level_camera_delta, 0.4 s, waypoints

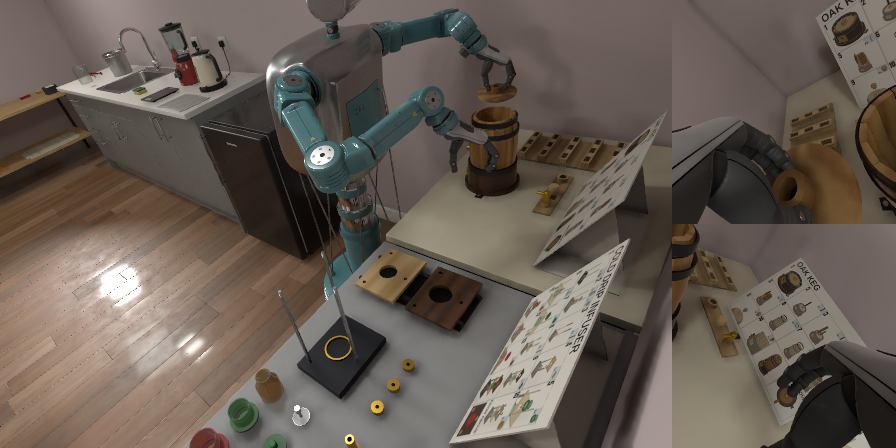R 241 572 907, 0 100 -1, 98 0 -19, 68, tips 15 5 125, 24 88 126, 6 88 126. L 429 532 1301, 0 100 0, -98 0 18, 32, tips 15 -23 124, 24 -70 126, 7 -70 125. Base. Camera 1575, -13 60 79, 98 21 0

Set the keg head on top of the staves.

R500500500t501500500i500500500m500500500 L470488422500524500485t501486497i499507499m500506498 B500500500
